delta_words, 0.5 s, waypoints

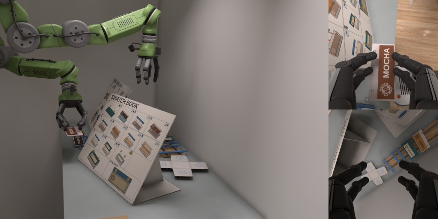R -62 169 1287, 0 100 0, 37 0 93, 63, tips 18 -40 147, 18 40 147, -18 40 147, -18 -40 147. L -340 354 1180, 25 79 -56, -91 0 -41, 28, tips 18 23 145, 18 -20 144, -18 -30 147, -18 29 146. Base. Camera 496, 1 22 97, 100 -6 0

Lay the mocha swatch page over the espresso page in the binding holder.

R right 0 open 1t500500500i500501500m500500500r500501500 L left 44 down 29 away 183 cw 4 close 1t500499500i500500500m500510498r500491498 B500500500
